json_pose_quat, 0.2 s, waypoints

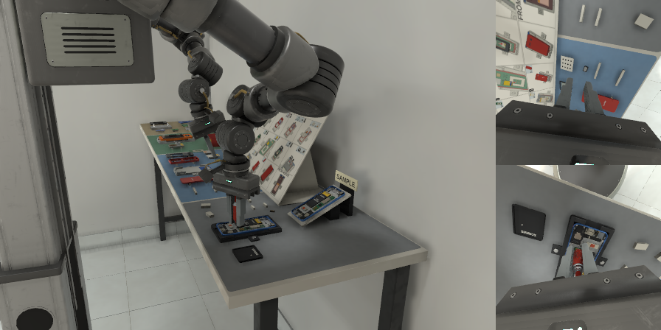R 313 29 41, 0 0 -100, -57 82 0, 15. L 338 348 133, 35 5 -94, -94 1 -35, 22. Base. Camera 105 -773 430, 27 92 -29, 96 -28 0
{"right": {"position": [0.313, 0.029, 0.041], "rotation": [0.002, -0.300, 0.954, 0.000], "gripper": 0.015}, "left": {"position": [0.338, 0.348, 0.133], "rotation": [0.143, -0.695, 0.696, -0.105], "gripper": 0.022}, "base": [0.000, 0.000, 0.000]}

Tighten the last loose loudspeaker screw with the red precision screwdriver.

{"right": {"position": [0.313, 0.030, 0.042], "rotation": [0.002, -0.302, 0.953, -0.001], "gripper": 0.000}}
